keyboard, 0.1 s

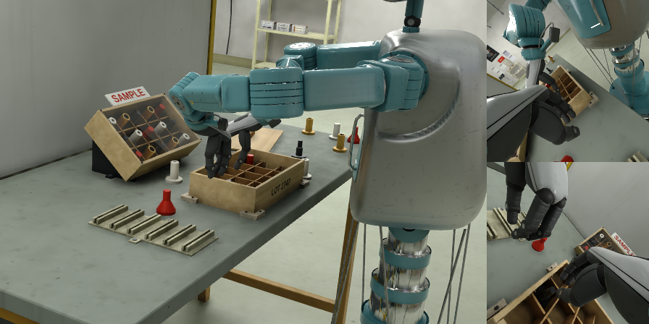R 10 518 1608, -3 100 3, -98 -4 22, 14, tips 15 32 124, 24 61 125, 6 61 125. L -26 495 1477, 0 100 0, -47 0 -88, 15, tips 15 -31 125, 23 -62 125, 7 -62 125. Base. Camera 628, 2 30 95, 100 -8 0

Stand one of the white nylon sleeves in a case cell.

B 0 -4 -1.4
